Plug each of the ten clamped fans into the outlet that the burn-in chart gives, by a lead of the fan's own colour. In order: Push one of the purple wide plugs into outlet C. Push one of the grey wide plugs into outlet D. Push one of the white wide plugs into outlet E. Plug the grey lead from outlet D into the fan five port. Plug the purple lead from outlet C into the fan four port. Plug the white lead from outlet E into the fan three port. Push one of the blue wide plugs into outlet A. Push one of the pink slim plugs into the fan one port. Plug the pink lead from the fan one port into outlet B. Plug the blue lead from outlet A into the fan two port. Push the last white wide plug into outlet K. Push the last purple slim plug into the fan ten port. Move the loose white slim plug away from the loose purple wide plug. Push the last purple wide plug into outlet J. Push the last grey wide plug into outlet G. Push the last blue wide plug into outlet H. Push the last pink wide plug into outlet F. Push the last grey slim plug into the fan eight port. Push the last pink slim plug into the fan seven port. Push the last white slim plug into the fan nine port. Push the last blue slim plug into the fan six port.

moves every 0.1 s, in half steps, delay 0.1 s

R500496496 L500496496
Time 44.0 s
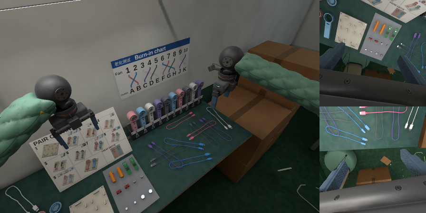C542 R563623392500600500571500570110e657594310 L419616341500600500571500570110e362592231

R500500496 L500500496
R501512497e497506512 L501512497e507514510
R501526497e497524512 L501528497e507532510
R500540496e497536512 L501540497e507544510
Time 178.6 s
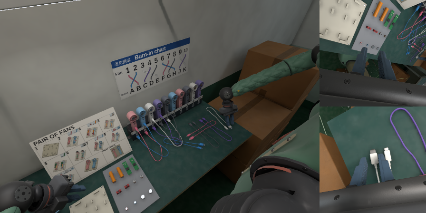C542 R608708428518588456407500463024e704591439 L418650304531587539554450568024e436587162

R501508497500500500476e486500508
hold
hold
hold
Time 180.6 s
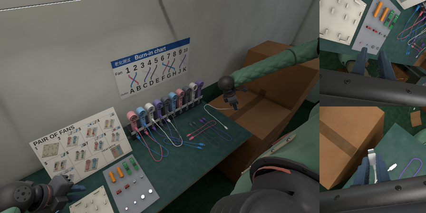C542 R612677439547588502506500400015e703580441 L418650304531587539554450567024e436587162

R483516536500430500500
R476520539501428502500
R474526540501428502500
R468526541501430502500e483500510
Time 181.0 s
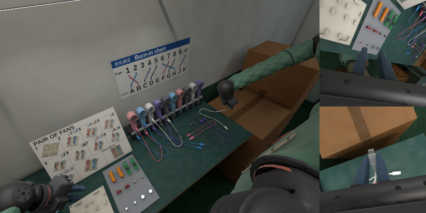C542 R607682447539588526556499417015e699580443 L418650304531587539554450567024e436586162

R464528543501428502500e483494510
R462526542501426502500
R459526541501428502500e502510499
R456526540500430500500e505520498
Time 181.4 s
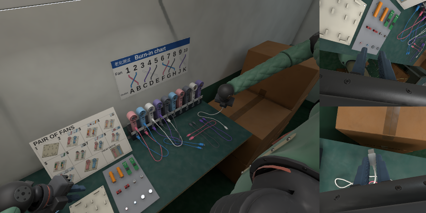C542 R598688456520588542591500458015e698580444 L418650304531587539554450567024e436587162

R455526540500428500500
R451526542501428502500
R446524540499428503500e500508500
R444526541499428503500e498512501
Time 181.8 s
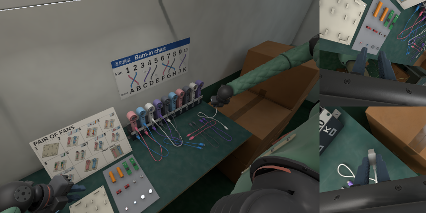C542 R587694465496588547599499510015e698582444 L418650304531587539554450567024e436587162

R443528544499430503500e485510507
R443530548499440503500e470504516
R445530549499450503500e463508519
R457528546501472502500e465524516
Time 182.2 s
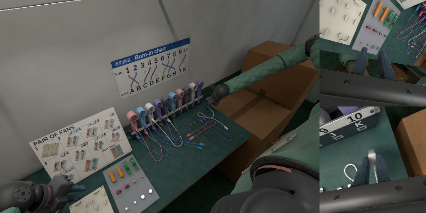C542 R574701475475588540584500553015e694584446 L418650304531587539554450568024e436587162

R473524537e465528514
R488514521
R499502507
hold
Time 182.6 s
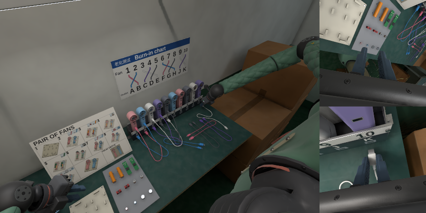C542 R570705481474588539583500556015e690587447 L418650304531587539554450567024e436587162

hold
R499498507
R496500515
R494500516
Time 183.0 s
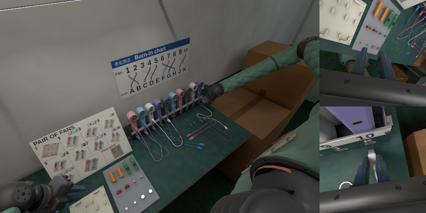C542 R570705482474588539583500556015e689587448 L418650304531587539554450567024e436587162

R494498511
R493496510
R493496510
R493498514
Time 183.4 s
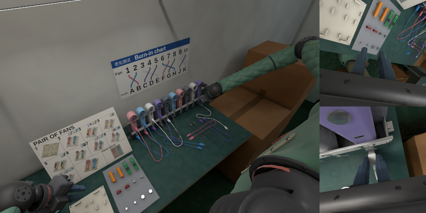C542 R568705484474588539583500556015e687587449 L418650304531587539554450567024e436587162

R489498518
R490498518
R494498511
R501498502
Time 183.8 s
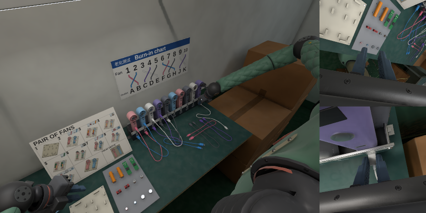C542 R567705486474589538583500556015e686587449 L418650304531587539554450567024e436587162

R504498498
R503498497501500502500
R503498497
hold
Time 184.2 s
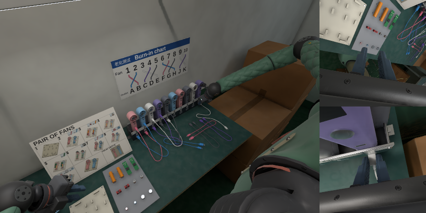C542 R567705486474588539583500556015e687587449 L418650304531587539554450568024e436587162

hold
R503498497500500500510
hold
hold
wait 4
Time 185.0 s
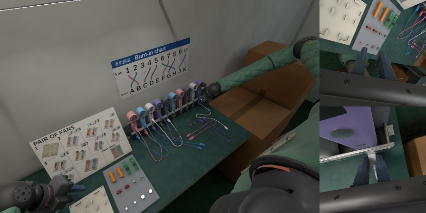C542 R567705486474588539583500556016e687587449 L418650304531587539554450567024e436587162

hold
hold
hold
R505488498
R510468489
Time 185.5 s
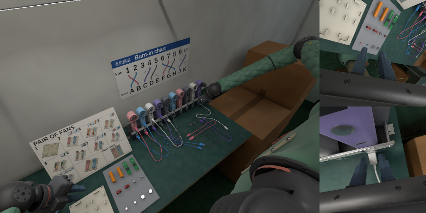C542 R568705485474588539583500556025e687587449 L418650304531587539554450567024e436587162

R514454467500498500500
R512450435500494500500e526478490
R509460408500490500497
R501478390498488501500
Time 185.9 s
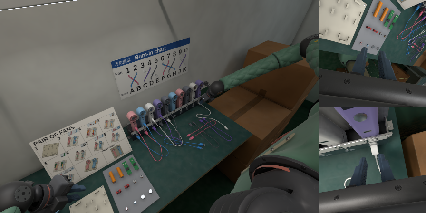C542 R569695476473588539581500559025e694583446 L418650304531587539554450567024e436588161

R495498383498486501500
R494512386500486500500
R494524410500488500500
R499534450e478516510
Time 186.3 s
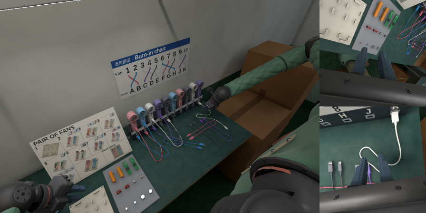C542 R568696452469588535575500566022e695587445 L418650304531587539554450567024e436587162

R501530478
R502514495
R502502499500498500500
hold
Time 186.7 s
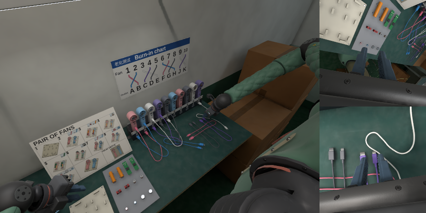C542 R568701447469588535574500567022e693589446 L418650304531587539554450567024e436587162

hold
R504514498500506500495
R504532500500512500494
R503538501
